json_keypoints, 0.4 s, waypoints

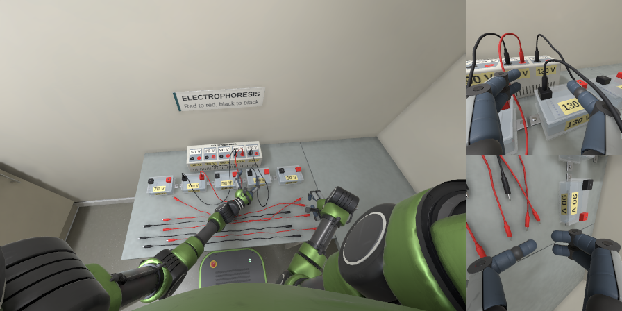R 336 -401 942, 57 0 -82, 82 0 57, 21, tips 0 -20 129, 12 18 131, -12 18 131. L 510 -128 923, 94 -34 1, -34 -94 -9, 74, tips 0 46 146, 12 -45 147, -12 -45 147. Base. Camera 102 -7 1756, 55 -5 -84, -9 -100 0
{"right": {"points": [268.1, -401.0, 1041.3, 319.2, -400.6, 930.9, 352.9, -400.7, 954.0], "thumb": [0.0, -19.5, 129.4], "index": [11.5, 18.3, 130.6], "middle": [-11.5, 18.5, 130.7]}, "left": {"points": [396.7, -87.3, 922.0, 493.7, -171.9, 918.4, 525.4, -84.0, 926.8], "thumb": [0.0, 45.9, 145.7], "index": [11.5, -45.1, 146.7], "middle": [-11.5, -45.1, 146.7]}, "base": [0.0, 0.0, 0.000]}

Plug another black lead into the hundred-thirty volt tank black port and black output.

{"right": {"points": [267.6, -401.3, 1080.7, 318.8, -400.7, 970.3, 352.4, -400.9, 993.4], "thumb": [0.0, -19.1, 129.3], "index": [11.5, 18.4, 130.5], "middle": [-11.5, 18.5, 130.0]}, "left": {"points": [396.8, -87.6, 961.0, 493.9, -172.3, 957.4, 525.5, -84.3, 965.9], "index": [11.5, -45.2, 147.0], "middle": [-11.5, -45.2, 147.0]}, "base": [-0.1, 0.0, 0.000]}
